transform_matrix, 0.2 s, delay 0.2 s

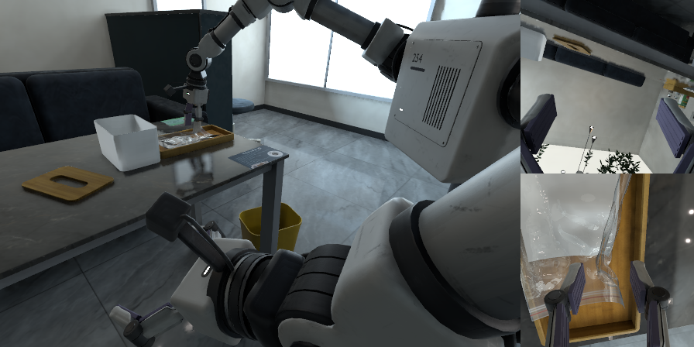R 688 -392 806, 18 -4 -98, 67 -73 15, 46. L 583 315 851, 76 -52 -39, 45 85 -27, 96. Camera 479 547 1096, -3 -89 -45, -100 2 4
right matrix: 0.722 0.669 0.176 0.688 0.684 -0.728 -0.041 -0.392 0.100 0.150 -0.984 0.806; gripper: 0.046
left matrix: -0.471 0.451 0.758 0.583 -0.026 0.852 -0.523 0.315 -0.882 -0.266 -0.389 0.851; gripper: 0.096

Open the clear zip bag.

right matrix: 0.732 0.677 0.077 0.669 0.674 -0.736 0.066 -0.385 0.101 0.003 -0.995 0.812; gripper: 0.038
left matrix: -0.470 0.451 0.758 0.583 -0.025 0.852 -0.523 0.315 -0.882 -0.265 -0.389 0.850
